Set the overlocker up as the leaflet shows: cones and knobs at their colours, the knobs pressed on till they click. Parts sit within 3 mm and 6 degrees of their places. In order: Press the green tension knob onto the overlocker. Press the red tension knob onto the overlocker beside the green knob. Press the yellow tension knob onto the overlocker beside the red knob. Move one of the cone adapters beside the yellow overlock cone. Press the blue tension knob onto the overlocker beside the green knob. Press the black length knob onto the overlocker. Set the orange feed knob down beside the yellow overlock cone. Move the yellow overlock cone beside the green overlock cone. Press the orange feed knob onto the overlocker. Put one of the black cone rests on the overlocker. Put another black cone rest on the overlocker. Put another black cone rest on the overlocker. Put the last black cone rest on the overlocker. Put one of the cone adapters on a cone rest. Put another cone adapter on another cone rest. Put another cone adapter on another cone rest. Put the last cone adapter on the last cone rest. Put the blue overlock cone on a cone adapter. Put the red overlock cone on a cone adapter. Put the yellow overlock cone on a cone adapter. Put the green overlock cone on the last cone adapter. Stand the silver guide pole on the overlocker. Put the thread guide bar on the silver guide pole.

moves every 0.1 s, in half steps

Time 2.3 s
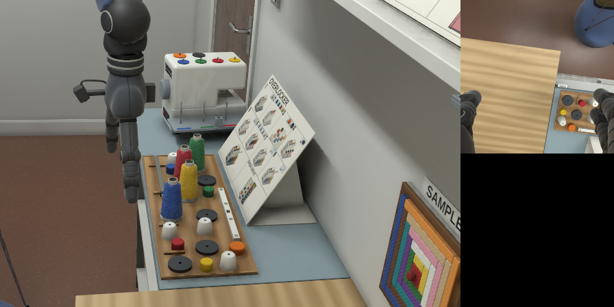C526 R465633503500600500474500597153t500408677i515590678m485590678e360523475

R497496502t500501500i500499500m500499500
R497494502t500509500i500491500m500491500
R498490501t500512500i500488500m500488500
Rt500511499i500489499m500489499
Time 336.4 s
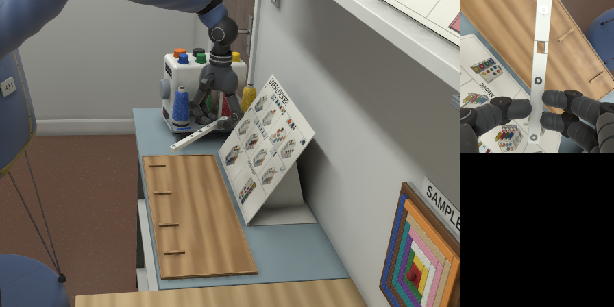C526 R505676649500600500413500550011t500482658i515515660m485515659e427562576

R491482530500462500500
R492480532500462500500
R492480532500462500500
R492480532500462500500
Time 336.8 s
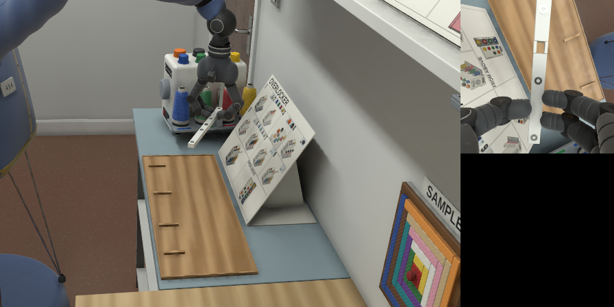C526 R504672655500600500403500523011t500482658i515515660m485515659e427560580

R491480530500462500500
R492480532500462500500e495482527
R492482532500462500500e495482527
R492480532500462500500e497484525
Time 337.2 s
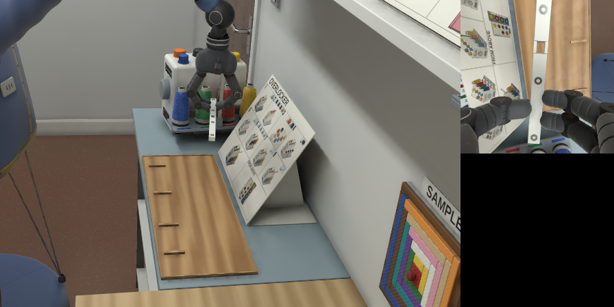C526 R503669661500600499400500498011t500482658i515515660m485515659e426555586

R492480532501462502500e496484524
R492480532503462500500
R492480532502462499500
R492480532500462500500
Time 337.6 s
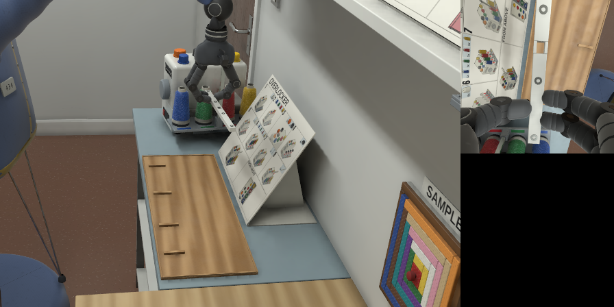C526 R502665667500600500405500470011t500482658i515515660m485515659e424551591

R492480535500462500500
R493480533500462500500
R492480532500462500500
R492478532500462500500
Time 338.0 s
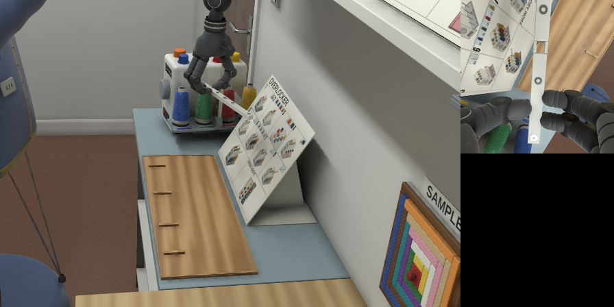C526 R500661675499600500420499441011t500482658i515515660m485515659e423548598

R492478532502462499500e491482530
R490480533502462499500
R490480533500462500500
R492478535500462500500
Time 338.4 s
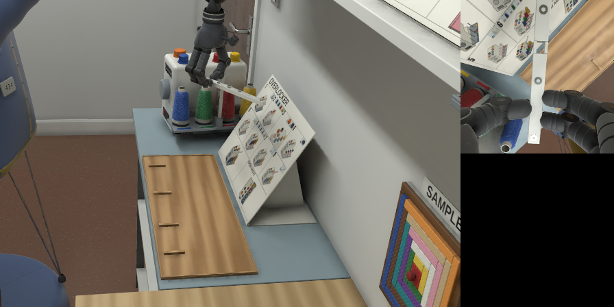C526 R499657682500600500440500420011t500482658i515515660m485515659e420543604

R490478536500462500500
R492478535500462500500e502496522
R492478535500462500500e511506514
R492480535501462502500
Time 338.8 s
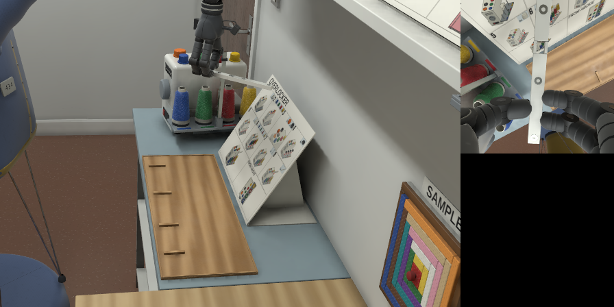C526 R497652689500600500465500406011t500482658i515515660m485515659e420541610

R491480537501462502500
R490476539502462499500
R488476540502462499500
R490476539500462500500
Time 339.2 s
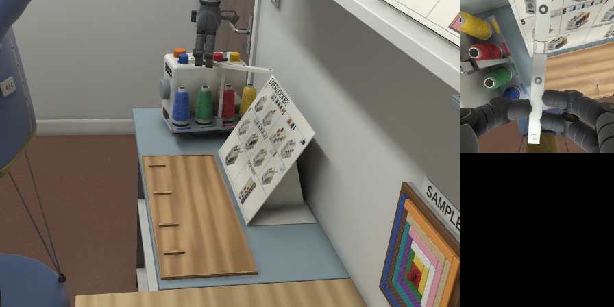C526 R496649696500600500490500401011t500482658i515515660m485515659e417539616

R492476539500462500500
R491476540500462500500
R488476540502464499500
R490476539502466499500
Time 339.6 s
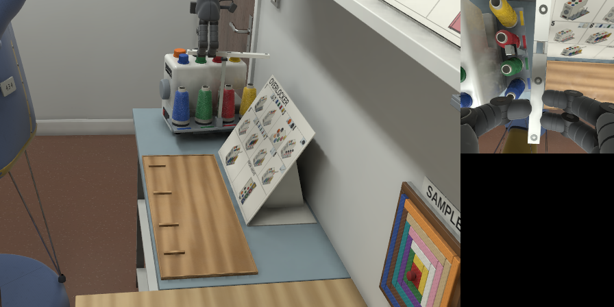C526 R494643705500600500521500402011t500482658i515515660m485515659e414535624

R492480532500472500500
R495486522500482500500
R496492514500492500500
R498496504
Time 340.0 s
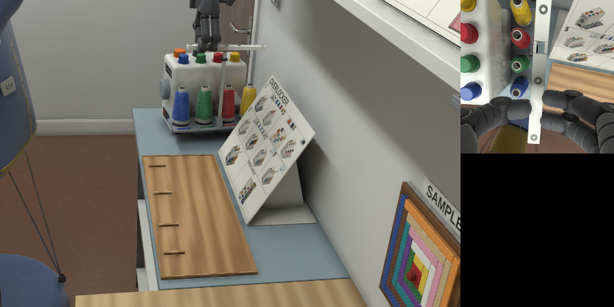C526 R493641709500600500533500405011t500482658i515515660m485515659e412533629

hold
hold
R493506511500500497500
R490512516
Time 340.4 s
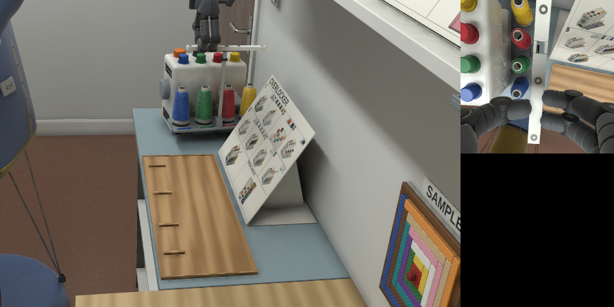C526 R493642710501600500533500405011t500482658i515515660m485515659e412534629

R490510513500500497500
hold
hold
R498496501
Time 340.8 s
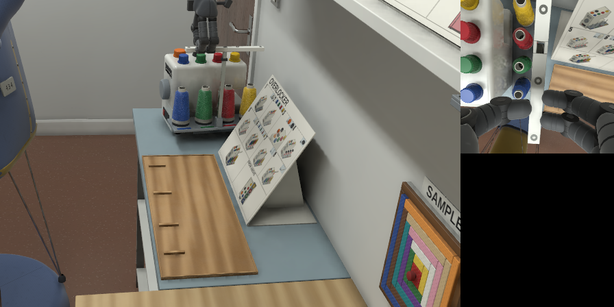C526 R492643711501600500532500405011t500482658i515515660m485515659e413534628

hold
R498498501
R498500501
R498502501
R498504504
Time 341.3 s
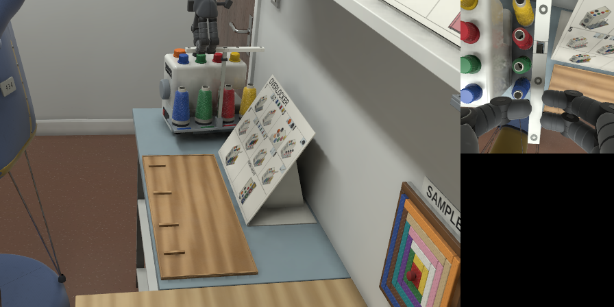C526 R493644710501600500532500405011t500482658i515515660m485515659e413534628

R498504504
R497504502
R497504502
R497506505
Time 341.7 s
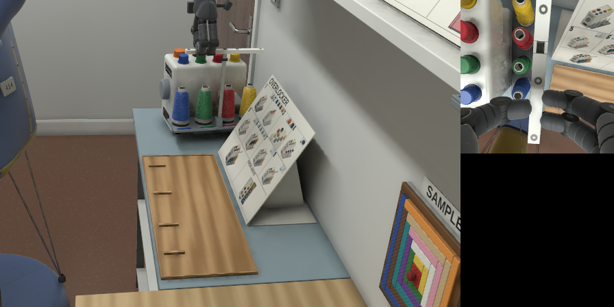C526 R492645711501600500532500405011t500482658i515515660m485515659e414535628

R497508505499498498500
R497508505
R496508508
R496508508
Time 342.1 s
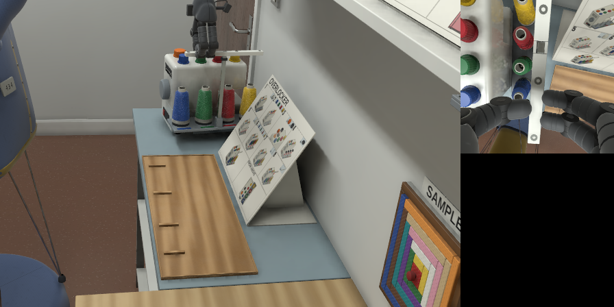C526 R492647712502600500533499406011t500482658i515515660m485515659e414535629

R497508505
R497506505
hold
hold
R497498502
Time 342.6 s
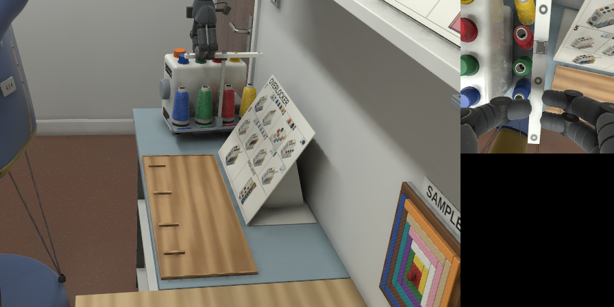C526 R492649712502600500533499406011t500482658i515515660m485515659e415536629

hold
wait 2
Rt500504498i500495497m500496498
Rt500500499i500499500m500499500
Rt500499500i500501500m500501500
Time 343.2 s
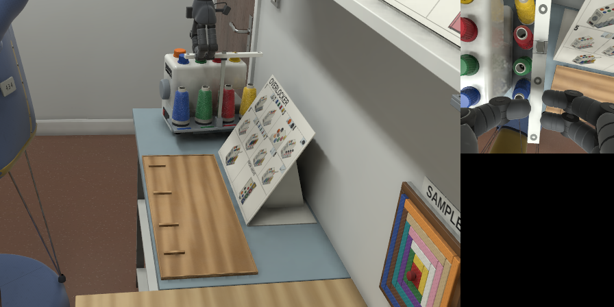C526 R492649712502600500533499406013t500480658i515515660m485515659e415536629

Rt500498500i500503500m500503500
Rt500497500i500504500m500504500
Rt500494500i500508500m500507500
hold
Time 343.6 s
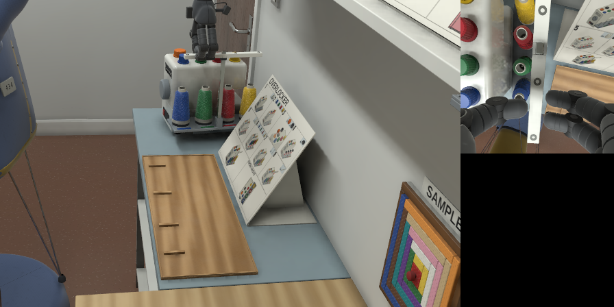C526 R492649712502600500533499406023t500475658i515521660m485520659e415536629

Rt500498500m500505501
hold
hold
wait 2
R496484501t500492501i500507500m500508500
